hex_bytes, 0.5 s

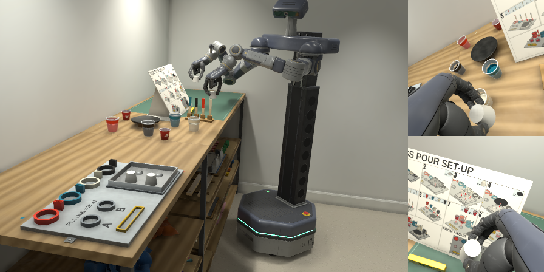R -37 335 2332, -10 89 -45, -98 0 20, 27, tips 15 24 124, 24 65 125, 6 66 125, -10 43 56, -22 42 51. L 57 353 1926, 0 100 0, 97 0 22, 27, tips 14 -23 124, 24 -65 126, 6 -65 125, -10 -43 56, -22 -42 51. Base. Camera 538, 1 29 96, 100 -4 0

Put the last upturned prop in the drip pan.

DA584BBD181A7F67D7E058008008008008008008008008008008008008008008007FB7FF802800800800DF9800800800800800800800800800800800800800800800800800800
